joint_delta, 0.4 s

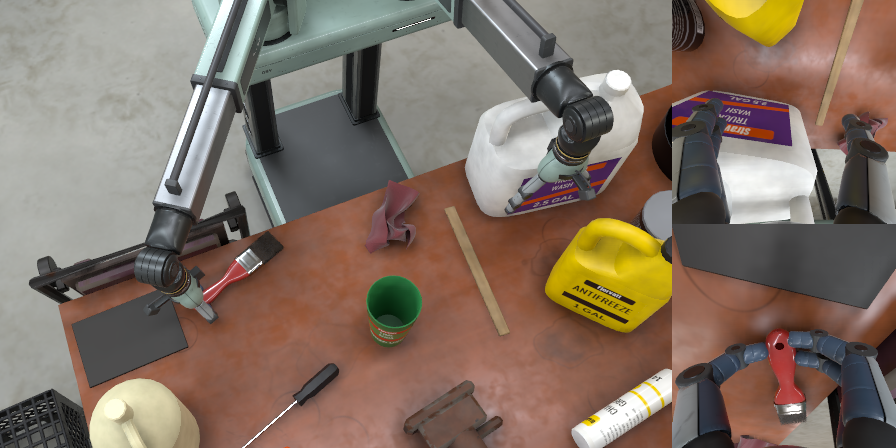R joints 36 86 227 6 -94 127, 563 -505 2, -5 17 -98, -95 -30 0, 21, tips 0 -24 130, 12 10 131, -12 18 131. L joints 0 103 229 0 -103 90, 683 170 194, 0 0 -100, 0 -100 0, 126, tips 0 75 145, 12 -74 147, -12 -74 147. Torso joints 681. Camera 1124 -434 1362, -41 16 -90, 38 93 0

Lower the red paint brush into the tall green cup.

R464548490462495503485t500512494i500490494m500489495
